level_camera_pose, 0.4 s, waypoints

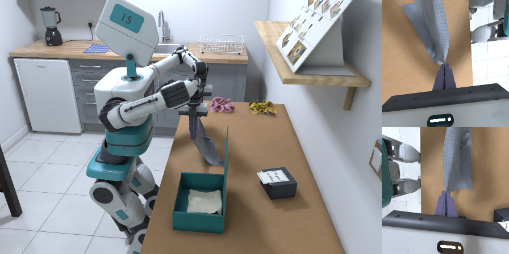R 14 720 1270, 1 100 0, 99 -1 -14, 3. L 48 720 1509, 0 100 0, -99 0 14, 3. Base. Camera 1673, 0 47 88, 100 0 0
R504680568501600500599499486003 L512680627500600500401500514003 B500500500

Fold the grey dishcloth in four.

R499667568500600500599500487000 L506667628500600500401500513001
